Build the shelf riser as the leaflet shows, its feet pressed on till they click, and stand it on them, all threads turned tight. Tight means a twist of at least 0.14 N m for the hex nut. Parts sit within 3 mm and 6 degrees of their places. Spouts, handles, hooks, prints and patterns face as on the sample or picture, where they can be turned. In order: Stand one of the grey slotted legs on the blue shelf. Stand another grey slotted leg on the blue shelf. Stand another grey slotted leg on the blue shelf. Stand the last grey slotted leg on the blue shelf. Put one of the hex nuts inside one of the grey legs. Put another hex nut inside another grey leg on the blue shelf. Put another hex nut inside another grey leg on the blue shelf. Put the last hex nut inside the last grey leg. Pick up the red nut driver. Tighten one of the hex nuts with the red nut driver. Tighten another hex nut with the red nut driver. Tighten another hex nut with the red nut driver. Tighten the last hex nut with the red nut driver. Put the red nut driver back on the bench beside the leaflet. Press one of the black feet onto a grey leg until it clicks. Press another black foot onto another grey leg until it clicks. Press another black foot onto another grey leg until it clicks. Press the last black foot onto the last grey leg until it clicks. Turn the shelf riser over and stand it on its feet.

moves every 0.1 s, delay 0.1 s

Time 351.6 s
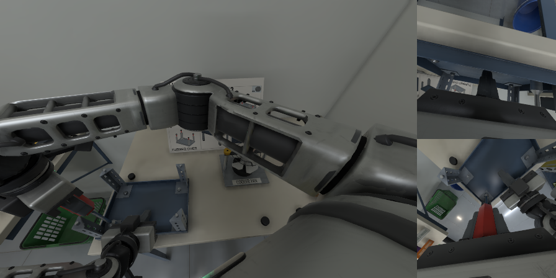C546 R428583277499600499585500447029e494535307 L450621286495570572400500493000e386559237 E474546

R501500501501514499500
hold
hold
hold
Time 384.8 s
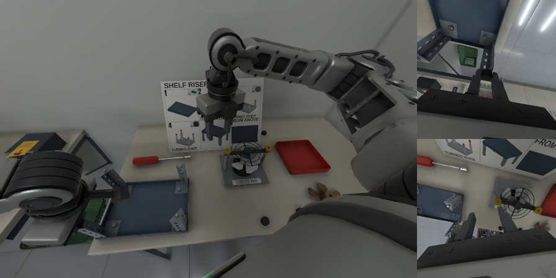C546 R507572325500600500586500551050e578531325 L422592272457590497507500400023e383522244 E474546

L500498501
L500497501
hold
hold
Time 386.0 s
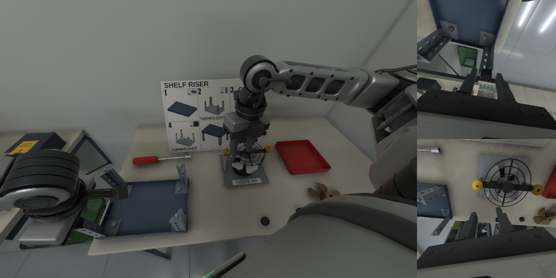C546 R530585312499599486594505533042e599534310 L422591272458591497507500400042e383520243 E474546

R537521480493510499500 L500489500
R536520480493509499500 L500485500
R536520479493509498500 L500486500
R537521479493509498500 L499490500
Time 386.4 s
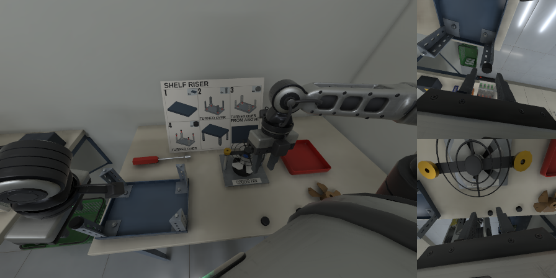C546 R544593304498597477598506520042e613531294 L422585272458591497507500400042e383518242 E474546

R537521480493509498500 L500495500
R537520480493509498500
R537520480493509497500 L500500500
R536520481493508497500
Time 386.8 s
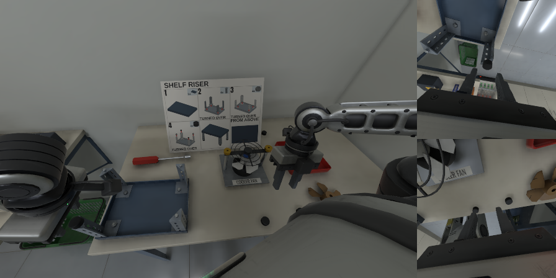C546 R560602295497594466600504505042e619524279 L422584272458591497507500400042e383517242 E474546

R534519482494508497500e505490478
R531517483495507497500
R522513487496505498500
R514508492497503498500
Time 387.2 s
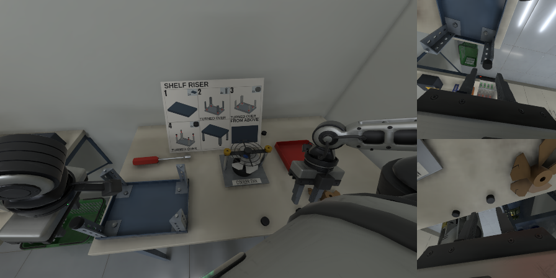C546 R574610287497591459600501494042e621520271 L422585272458591497507500400042e383517242 E474546

R507504497499502499500
hold
hold
hold
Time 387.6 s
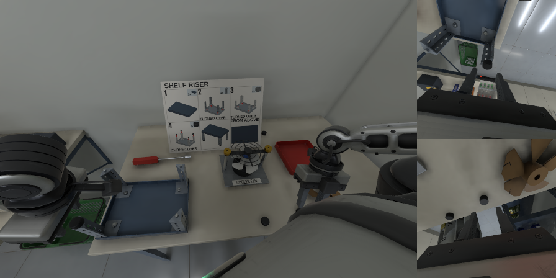C546 R575611287497591458600500493042e621519270 L422585272458591497507500400042e383517242 E474546

R499503500
R499508499
R499513499
R498517498
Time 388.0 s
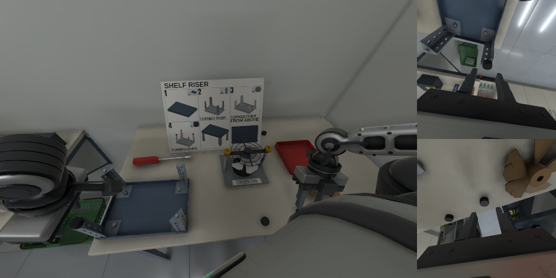C546 R575615286497591458600500493042e620520273 L422585272458591497507500400042e383517242 E474546

R498518498
R499516499
R499512499
R500507500
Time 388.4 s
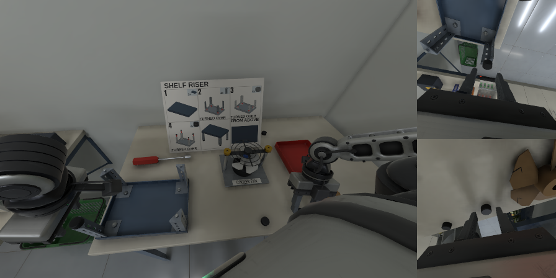C546 R574622286497591458600500493042e619523277 L422585272458591497507500400042e383517242 E474546

R500503500
hold
hold
R500500500499500500460
